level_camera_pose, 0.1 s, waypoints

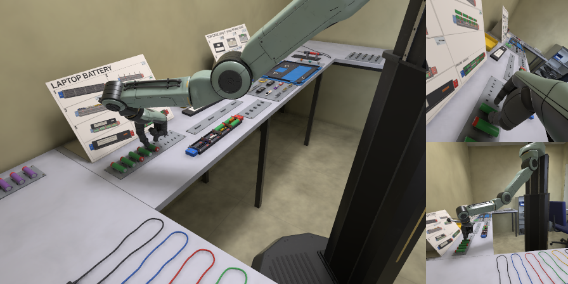R -235 531 856, -6 100 6, 62 -1 78, 9, tips 19 36 149, 21 76 150, 8 52 89, -13 48 80. Base. Camera 1334, -1 54 84, 100 2 0
R441633464494600506562499578009t500500500i500500500m500500500r500500500 B500500500

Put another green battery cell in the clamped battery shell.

R441635464494600506562499578009r500500499
